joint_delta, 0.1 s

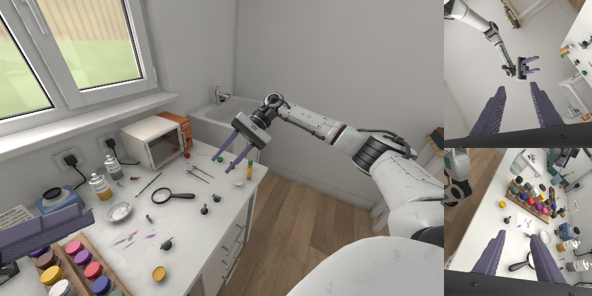R joints 59 66 -50 79 -51 88 -116, 477 -282 243, 0 81 -58, 78 36 51, 46. L joints 85 62 -102 106 8 47 132, 430 58 313, 0 -100 0, 44 0 -90, 46. Torso joints 330. Base. Head -35 34. Camera 143 -51 578, 68 -47 -56, -57 -82 0

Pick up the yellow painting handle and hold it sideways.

R573473461436363565536500 L532467463509538465640500 B500500500
